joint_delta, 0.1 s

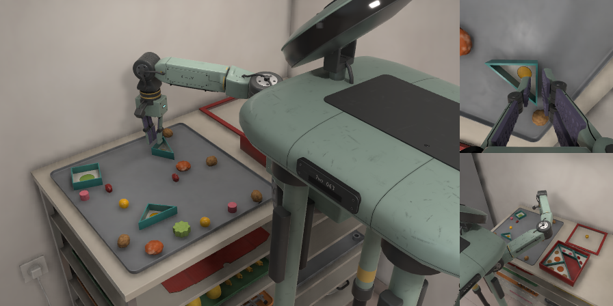R joints 33 100 -89 73 -80 94 -82, 837 43 55, 0 0 -100, 84 53 0, 17. Torso joints 586. Base. Camera -371 615 868, 68 -49 -55, -59 -81 -1

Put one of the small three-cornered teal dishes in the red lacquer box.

R502487491506491486502500 B500500500
